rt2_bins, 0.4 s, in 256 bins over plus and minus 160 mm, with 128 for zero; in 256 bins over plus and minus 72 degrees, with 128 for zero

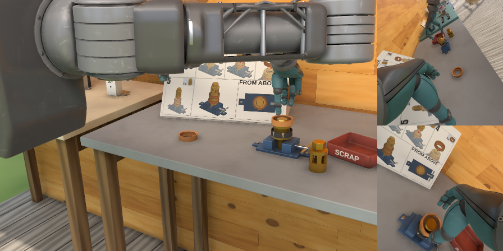R 654 -240 127, 0 0 -100, 100 8 0, 66, tips 14 6 124, 24 87 125, 7 88 125, -10 40 66. L 614 190 169, 0 -1 -100, -29 96 -1, 96, tips 15 12 123, 21 -106 124, 4 -106 125, -13 -107 122. Base. Camera -390 -657 483, 77 53 -34, 56 -83 -4

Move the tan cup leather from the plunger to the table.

0 125 129 120 128 128 128 80 128 128 128 128 128 128 128 128 128 128 128 128 128 128 128 128 128 128 0 128 128 128 128 128 128 128 128 128 128 128 128 128 128 128
